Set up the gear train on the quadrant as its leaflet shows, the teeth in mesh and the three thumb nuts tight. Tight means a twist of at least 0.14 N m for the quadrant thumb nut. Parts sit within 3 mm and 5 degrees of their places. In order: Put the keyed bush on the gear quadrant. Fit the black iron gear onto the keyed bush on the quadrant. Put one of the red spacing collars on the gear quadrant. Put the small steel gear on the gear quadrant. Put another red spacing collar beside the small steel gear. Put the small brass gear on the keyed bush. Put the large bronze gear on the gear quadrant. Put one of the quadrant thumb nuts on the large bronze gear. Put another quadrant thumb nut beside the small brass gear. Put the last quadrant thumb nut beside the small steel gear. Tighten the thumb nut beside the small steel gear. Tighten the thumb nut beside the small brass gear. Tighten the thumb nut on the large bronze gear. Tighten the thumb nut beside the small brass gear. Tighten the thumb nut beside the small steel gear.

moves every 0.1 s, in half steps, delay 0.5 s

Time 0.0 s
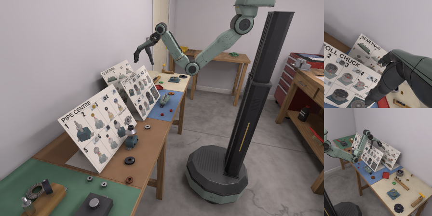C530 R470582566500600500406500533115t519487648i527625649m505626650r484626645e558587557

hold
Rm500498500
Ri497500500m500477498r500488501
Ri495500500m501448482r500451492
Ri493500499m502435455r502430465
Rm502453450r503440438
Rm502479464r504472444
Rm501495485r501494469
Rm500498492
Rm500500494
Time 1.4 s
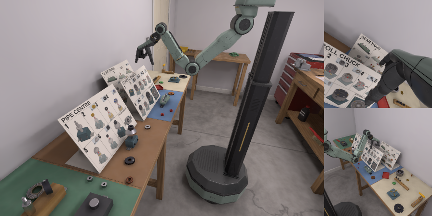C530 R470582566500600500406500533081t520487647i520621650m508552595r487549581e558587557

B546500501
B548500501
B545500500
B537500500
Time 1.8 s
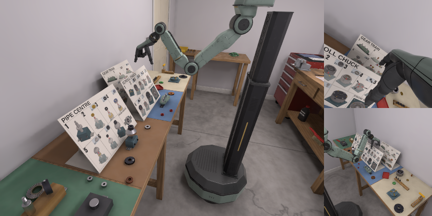C530 R467581567499600500406499533081t520487647i520621650m508552590r486548580e556588558

B525500500
B511500500
hold
hold
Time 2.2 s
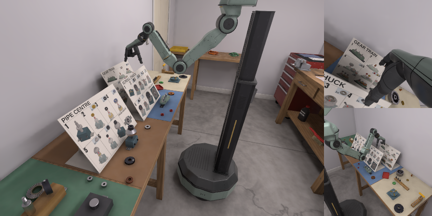C530 R444582575500600500405500533081t520487647i520621650m508552590r486548580e533587565

hold
hold
hold
hold
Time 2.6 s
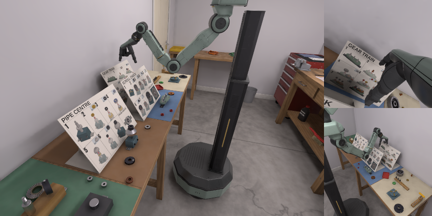C530 R437582577501600500405501533081t520487647i520621650m508552590r486548580e526587567

hold
hold
hold
R500504518t500501500i500499500
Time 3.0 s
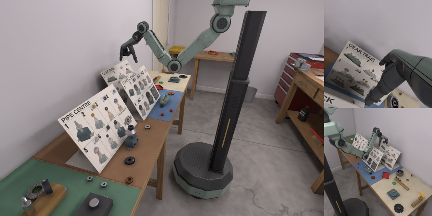C530 R438582577500600500405500533081t520487647i520621650m508552590r486548580e527588567

R500506541496502502500t500504501i500496500
R503508575488504506500t500508501i500494500
R508512604480508509500t500510501i500494499
R511516620471512513500t500511500
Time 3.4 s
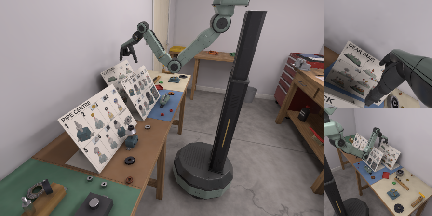C530 R438582576500600500405500533081t520487647i520621650m508552590r486548580e527587567

R511518623465516518500t500511500i500495499
R509518618464520522500t500511500i500493500
R510520614465522523500t500509499i500490496
R513522614465524523500t500510493i500489490
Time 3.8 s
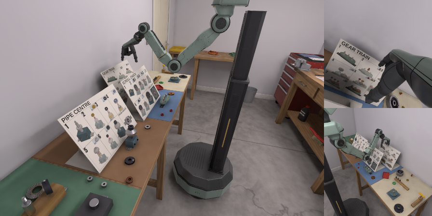C530 R439583588497600494406500535071t520493649i520613652m508552590r486548580e528588573

R512524615468528523500t501511486i501490485
R511526620478532521500t502510483i502491484
R511528620485534516500i502491490
R511530617491536511500t501506493i501491496
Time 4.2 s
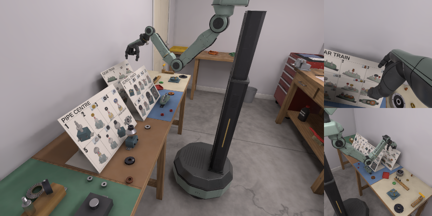C530 R440587614482594470412498547053t520507649i520605650m508552590r486548580e536591590

R509532616498540506500t500506497i500497499
R507532614500542503500t500504498i500496500
R506532613502542501500i500498500
R506536610504542498500
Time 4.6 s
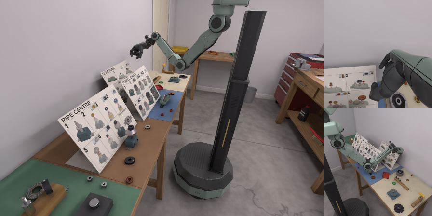C530 R441592640460581457424497565031t522521633i522590632m508552590r486548580e547594601

R505538607505544494500t500504500
R503540601506544487500t500502500i500497499m500500499r500500499
R501540591508540481500t500501500i500500499m501500500
R497542573506534479500t500501500m500500501
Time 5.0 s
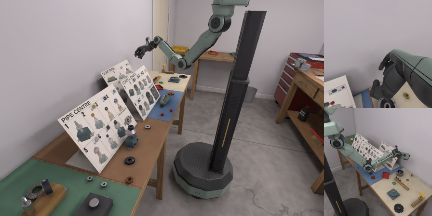C530 R443600669444577470450497586022t522526629i523583631m508552590r486548580e550593607

R497542554505526481500t500502500i500501500m500500501
R498534532506516487500
R498524512505508491500
R497512500
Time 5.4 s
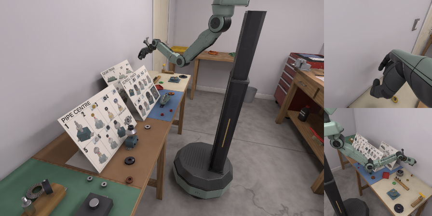C530 R444609693445583489478498598019t522529628i523581630m508552589r486548579e546587613

hold
R500500497
hold
R500502500
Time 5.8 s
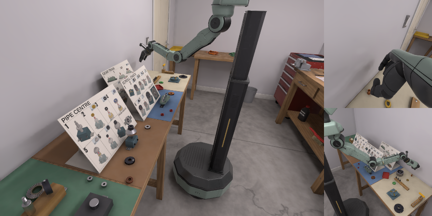C530 R444617702452588498491498600018t522531628i523582630m508552590r486548579e541581615

R498508499e500508500
R498520499e500522500
R500534500e500536500
R500546500e500542500
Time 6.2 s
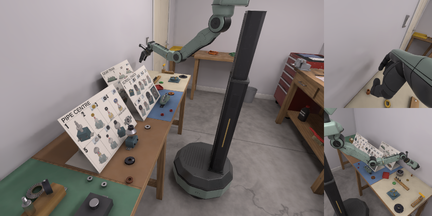C530 R444618702453588498491497600017t522531628i523582630m508552590r486548579e541581615

R500554500e501544498
R500548500e501542498
R500538500e500540500
R500538500e500540500
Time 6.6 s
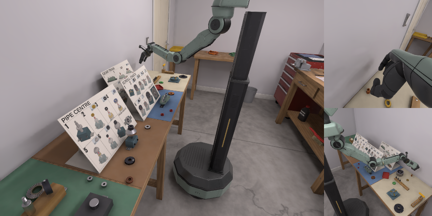C530 R444622702453588499491497600017t522531628i523582630m508552590r486548579e541585615

R500540500e500542500
R500542500e500542500
R500540500e500542500
R500542500e500542500
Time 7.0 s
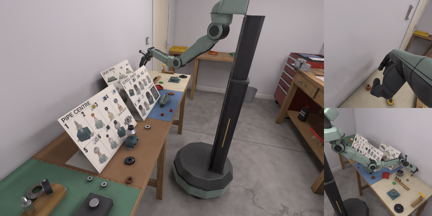C530 R444633702453588499491497600017t522531628i523582630m508552590r486548579e541595615

R501536498e500542500
R500522500e500534500
hold
R500500500
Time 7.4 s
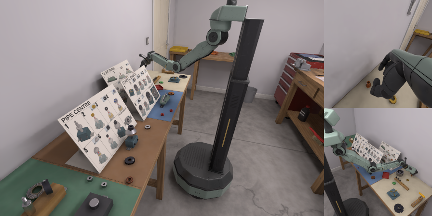C530 R444641702453588499491497600017t522531628i523582630m508552590r486548579e541602615

hold
hold
hold
R500512500
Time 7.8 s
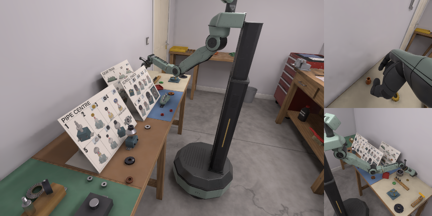C530 R444648702453588499491497600017t522531628i523582630m508552590r486548579e540611615

R501520498
R501518498
R500510500
hold
hold
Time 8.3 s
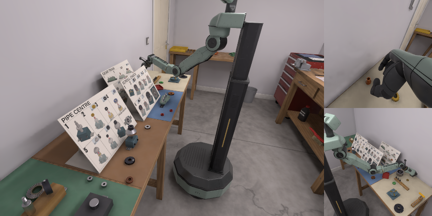C530 R444648702453588499491497600017t522531628i523582630m508552590r486548579e541611615

hold
hold
hold
R491500498
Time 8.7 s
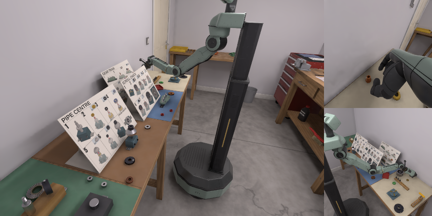C530 R444651702453588498491497600017t522531628i523582630m508552590r486548579e541611615

R481500498500496500500
R473502499500492500500
R470506499500492500500
R471512497502492501500
R478520498499494502500
R487528500499496502500
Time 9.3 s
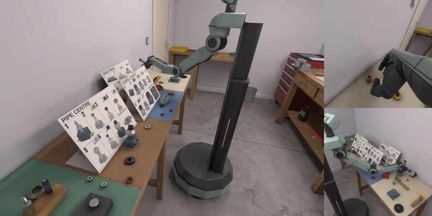C530 R443651701453588498491497600017t522531628i523582630m508552590r486548579e540611615

R494532501
R498530499
R500524500
R500516500
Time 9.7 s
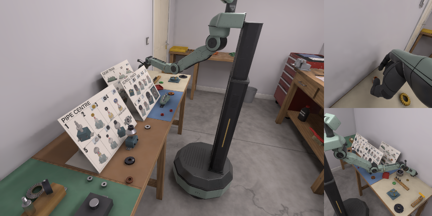C530 R436654701453588495484497599017t522531628i523582630m508552590r486548579e536605617

hold
R501502498
hold
hold
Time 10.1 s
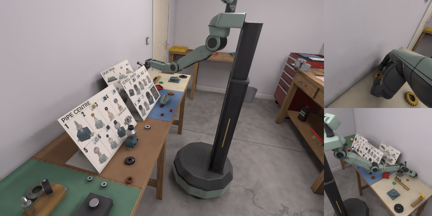C530 R435661701453588494483497599017t522531628i523582630m508552590r486548579e535603618

hold
Rt500503500i500497500
Rt500505500i500496500
Ri500496500
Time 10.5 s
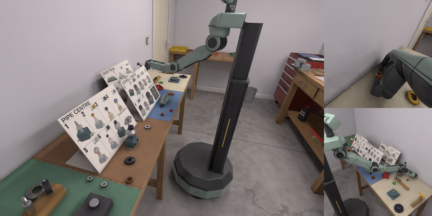C530 R435662701453588495483497599017t522531628i523582630m508552590r486548579e535604618

Ri500496500
Ri500496500
Rt500501500i501496500
Rt500502500i501496500
Rt500503500i500496500
Rt500503500i500496500
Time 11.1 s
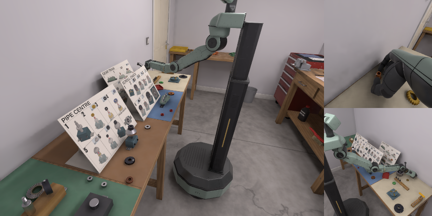C530 R435662701453588495483497599011t522535629i523578630m508552590r486548579e535604618

Rt500503500i500496500
Rt500498500i500500501
Rt500501499i500498499m500500498
Rt501505497i501495497m500499496r500500497
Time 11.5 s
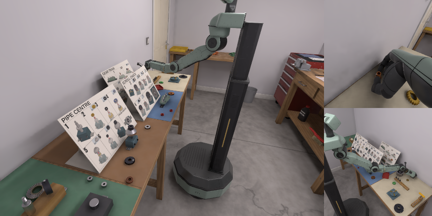C530 R435662701453588495483497599008t522537629i524574630m508552590r486548579e535604618

Rt501508496i502492495r500500496
Ri501493496m500500496
Rt501508498i501492497m500500496r500500497
Rm500500496r500500497
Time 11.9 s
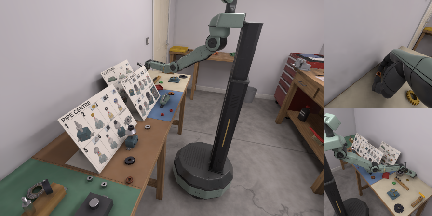C530 R435661701453588495483497599005t522538629i524571631m508552590r486548579e535603618

Rt501508497m500500496r500500497
Rm500500496r500501497
R500494500m500500496r500501497
R501482498
